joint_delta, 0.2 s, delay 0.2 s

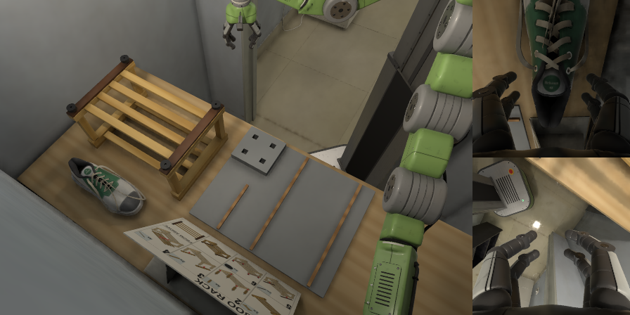R joints 14 -37 86 69 107 163 108, 409 -277 234, 0 0 -100, 96 -27 0, 44, tips 18 -30 147, 18 30 147, -18 30 147, -18 -29 146. L joints 55 38 15 33 147 103 -48, 401 656 72, -1 0 -100, 78 63 -1, 110, tips 19 63 147, 18 -63 146, -18 -63 147, -18 62 147. Torso joints 826. Base. Camera 610 588 1024, -8 -49 -87, -97 24 -4

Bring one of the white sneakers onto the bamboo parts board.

R501500500500500500500500t500500500i500500500m500500500r500500500 L500521459483526444521501i500500500m500500500r500500500 B500500500
